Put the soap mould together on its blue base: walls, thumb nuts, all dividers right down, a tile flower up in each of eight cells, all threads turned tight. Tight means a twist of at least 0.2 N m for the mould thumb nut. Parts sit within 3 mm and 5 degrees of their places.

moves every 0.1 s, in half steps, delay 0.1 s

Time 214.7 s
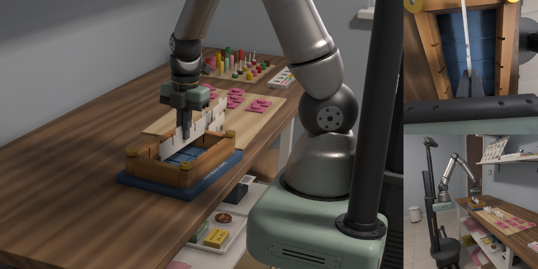C521 R496641606500600500589500455002e526514555

R500514500
R500510500e487506501
R500510500e487506501
R500512500e490506504
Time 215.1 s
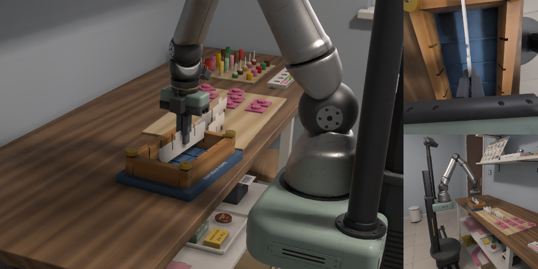C521 R496644606500600500589500455002e523515556

R500516500e490508507
R500520500e487510510
R500522500e486510511
R500522500e486510511
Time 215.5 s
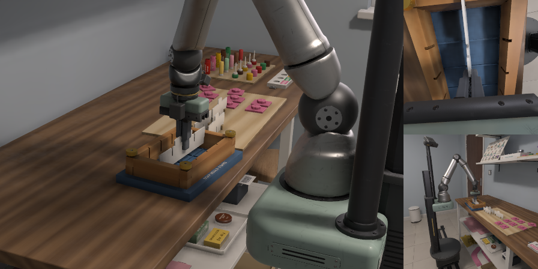C521 R496648606500600500589500455002e520517558

R500518500e488508508
R500512500e494506506
Re497504503
hold
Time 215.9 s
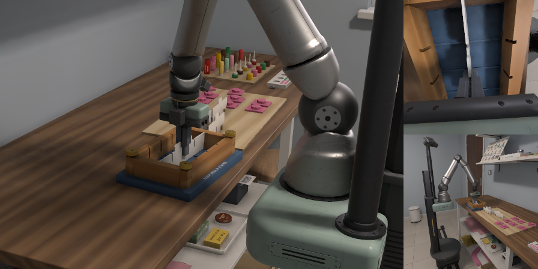C521 R496651606500600500589500455002e519518559

hold
R500504500500500500514
hold
hold
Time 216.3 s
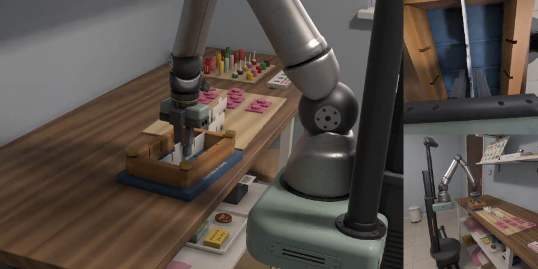C521 R496651606500600500589500455016e518518559

hold
hold
hold
R500474500
R500448500
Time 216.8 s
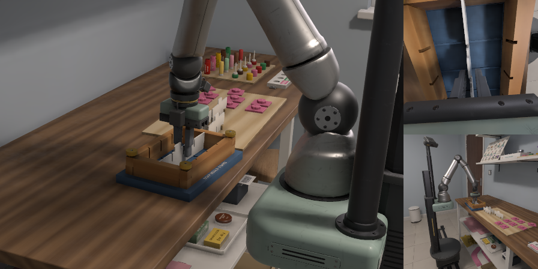C521 R496647606500600500589500455016e520517558

R501420499
R503406506
R512416536500498500500
R522438570499496499500
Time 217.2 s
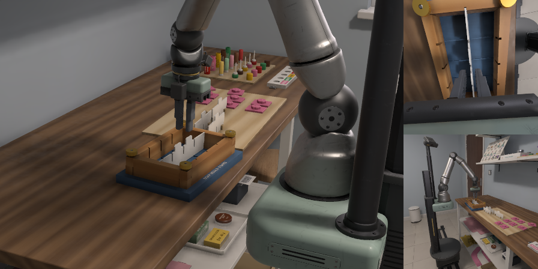C521 R497631609499600500589501455016e533510553

R530466593499494499500
R534488603500494500504
R535498607500494500500
R537500606500492500500
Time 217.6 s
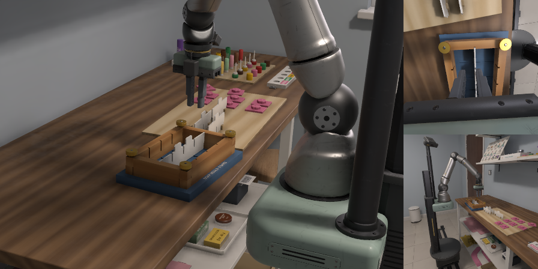C521 R504626631500600499591500459020e529513563

R537502606501492499500
R534506606503494500500
R533520598501494501500
R532534586500496500500
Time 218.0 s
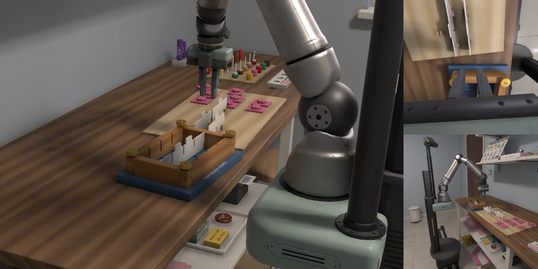C521 R512628654500600500593500464020e525521579

R520550556500498500500
R506558524
R503546506
R500532500
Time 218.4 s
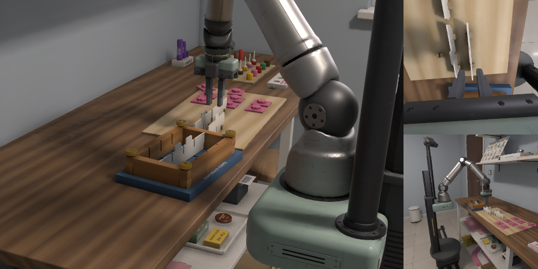C521 R515639662500600499594500465020e522528589

R499516499
Re492504497
hold
hold
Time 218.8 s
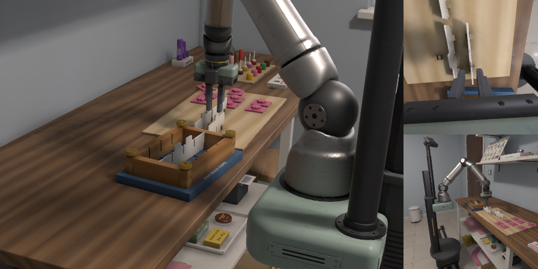C521 R515641662500600500594500465020e520529589

R503518500
R503538500
R500546500
R500544500
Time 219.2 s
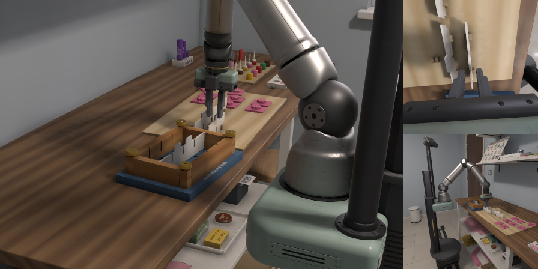C521 R515648662500600500594500465020e519532592

R500536500
R500524500
R500514500
hold
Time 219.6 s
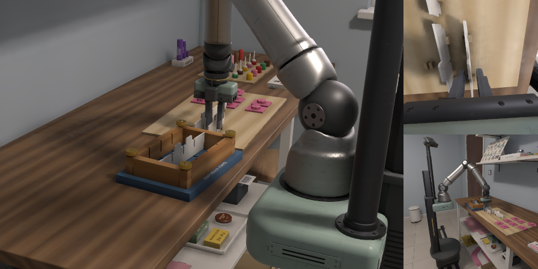C521 R515654662500600500594500465020e518535595

hold
R500500500500500500480
hold
hold
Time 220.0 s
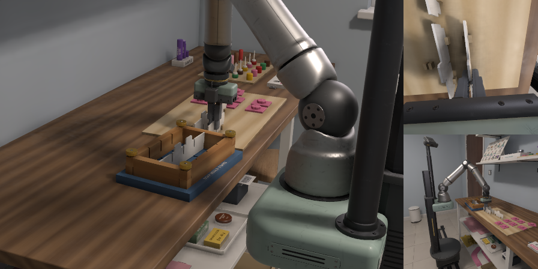C521 R515654662500600500594500465002e518535595

hold
hold
hold
R500474500
R500444500
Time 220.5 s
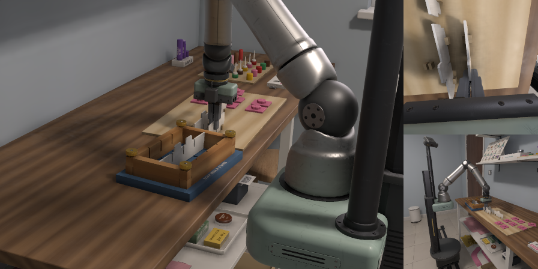C521 R515652662500600500594500465002e518534594

R500412500
R497396494500496500500
R491400470500482500500
R483418442500466500500
